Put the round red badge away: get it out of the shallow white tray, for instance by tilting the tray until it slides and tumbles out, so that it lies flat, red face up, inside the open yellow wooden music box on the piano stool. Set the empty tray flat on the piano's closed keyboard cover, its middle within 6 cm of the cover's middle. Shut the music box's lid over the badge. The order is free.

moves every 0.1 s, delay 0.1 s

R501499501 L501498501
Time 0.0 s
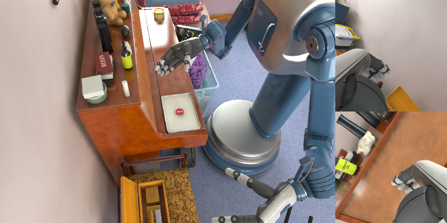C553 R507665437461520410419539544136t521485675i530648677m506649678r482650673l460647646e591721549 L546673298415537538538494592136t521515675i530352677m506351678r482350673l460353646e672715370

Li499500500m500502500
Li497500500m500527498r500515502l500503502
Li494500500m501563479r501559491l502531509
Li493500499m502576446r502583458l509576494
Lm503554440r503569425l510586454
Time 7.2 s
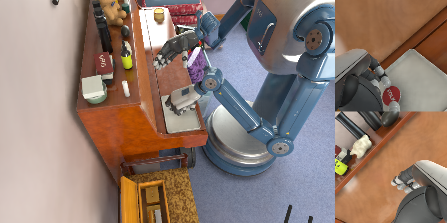C553 R505669449469535412415531542136t521484675i530648677m506649678r482650673l460647646e583715566 L519721421500600501600500501020t524463654i524405656m509437593r486441583l469442575e628720374

L500484500t500493498m500499497r499499497
L501493501l500500498
hold
L501499500
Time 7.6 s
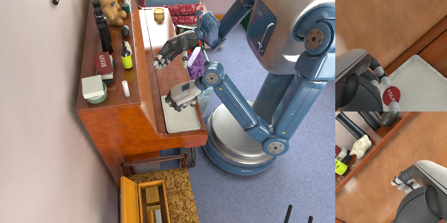C553 R505669449469535412415531542136t521484675i530648677m506649678r482650673l460647646e583715566 L518715421500600500600500501021t524463655i524405656m509436590r485440580l469441573e625720374

hold
hold
L500498496500499501500
L500496490501497503500
L500494481502494505500
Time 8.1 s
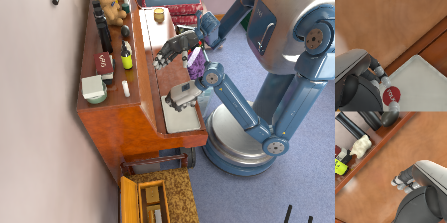C553 R505669450469535412415531542136t521484675i530648677m506649678r482650673l460647646e583715566 L518715419499600501600501503021t524463655i524405656m509436590r485440580l469441573e626720373

L500492472503491507500
L499490464504488510500
L499489458505486511500
L499489456505486511500
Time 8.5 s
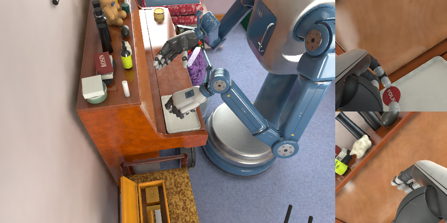C553 R505669449469535412415531542136t521484675i530648677m506649678r482650673l460647646e583715566 L517711405486599506597513520021t524463655i524405656m509436590r485440580l469441573e638720370

L499489457504486512500
L499489457503485512500
R501499501 L498490456504484511500
L496493453504484509500
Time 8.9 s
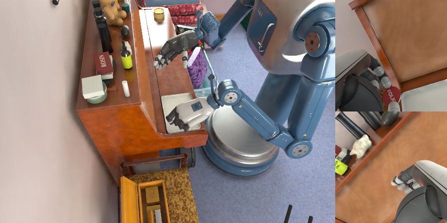C553 R505669449469535412415531542136t521484675i530648677m506649678r482650673l460647646e583715566 L515706386469595509588525541021t524463655i524405656m509436590r485440580l469441573e650720371

L494497451503483507500
L491503451502481504500
L489508451502481500500
L486514454501482496500e472503506
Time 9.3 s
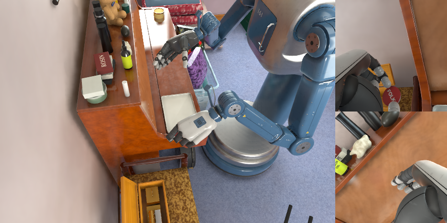C553 R505669450469535412415531542136t521484675i530648677m506649678r482650673l460647646e583715566 L510707365462592505573527562021t524463655i524405656m509436590r485440580l469441573e649721376

L485518456501483492500
L484520459501483490500t499493498i501508497m500500499r500499499l501499500
L484520460501484489500
L484520461500484488500
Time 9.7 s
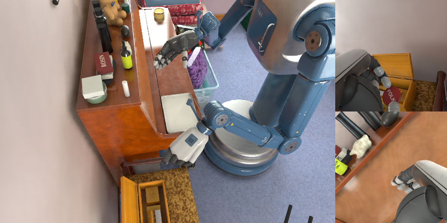C553 R505669449469535412415531542136t521484675i530648677m506649678r482650673l460647646e583715566 L504716347473596501559515579021t523463655i524406656m509436589r486439579l469440572e634721376

L484521461500484488500
L484521461501485489500
L484521461501485489500e457488490
L484522464501485488500e457486489
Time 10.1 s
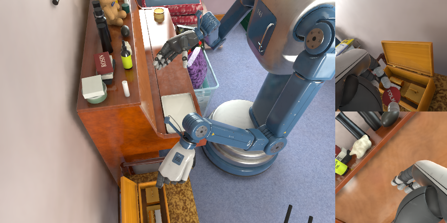C553 R505669449469535412415531542136t521484675i530648677m506649678r482650673l460647646e583715566 L498726329490599500542504591021t523463655i524406656m509436589r486439579l469440572e616718374

L485523468501485488500
L487526476502486488500
L488528485502488487500
L490528492503490488500
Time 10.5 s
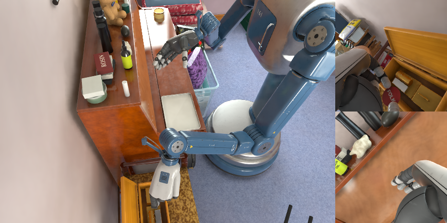C553 R505669449469535412415531542136t521484675i530648677m506649678r482650673l460647646e584715566 L493738318508600505523493597021t523463655i524406656m509436589r486439579l469440572e599712372

L492524495502492490500
L496516498501494493500
L498508500500496496500
L500503500500498498500
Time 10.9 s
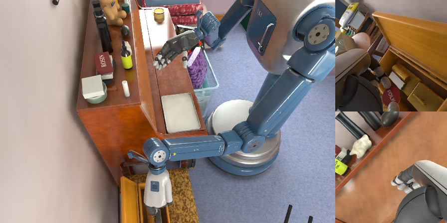C553 R505669449469535412415531542136t521484675i530648677m506649678r482650673l460647646e584715566 L491746317518598510512488598021t523463655i524406656m509436589r486439579l469440572e590708373

Lt500495499i501506498
L500498501t501497499i501503498m500500501r500500501l501501501
Lm500501502r500501502l501501502
Lm500501503r500501502
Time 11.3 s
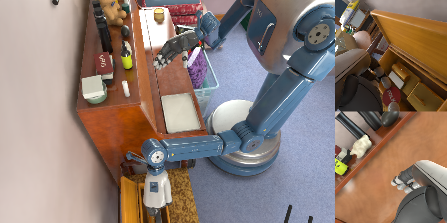C553 R505669449469535412415531542136t521484675i530648677m506649678r482650673l460647646e584715566 L491746317519598510512488599021t523463655i525406655m509437591r486440581l469441574e590708373

Lt500496499i500503499m500501503r500501502l501501502
L500501501
L498505500
L496510501500499500500
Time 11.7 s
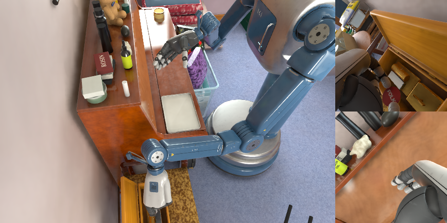C553 R505669449469535412415531542136t521484675i530648677m506649678r482650673l460647646e584715566 L491747317519598510512488599020t523463655i524406656m509437593r486441583l469442575e589708373

L496516501
L497520502499499501500
L499519503i501504499
L500515505t500495498m500499499r500499499l500499499
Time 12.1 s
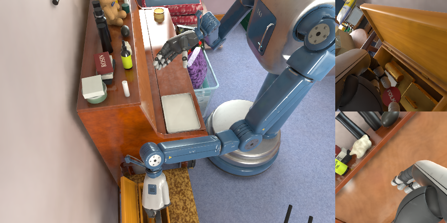C553 R505669449469535412415531542136t521484675i530648677m506649678r482650673l460647646e584715566 L489755317519598510511488599020t523463655i524406656m509437593r486441583l469442575e589708374

L500510506t500494498i501505498m500499498r500499498l500499498
L499507505m500499497r500499497
L499505504500500500500
L500504502l500499499
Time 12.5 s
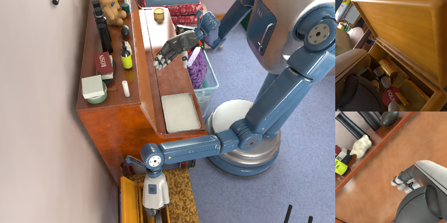C553 R505669449469535412415531542136t521484675i530648677m506649678r482650673l460647646e584715566 L489760319519598510511488599021t523463655i524406656m509436590r486440580l469441573e589709376

L501503501
L501502500t500497499i500503499
Lt501500500i500500501l500501501
L501498500t500501500i500499500
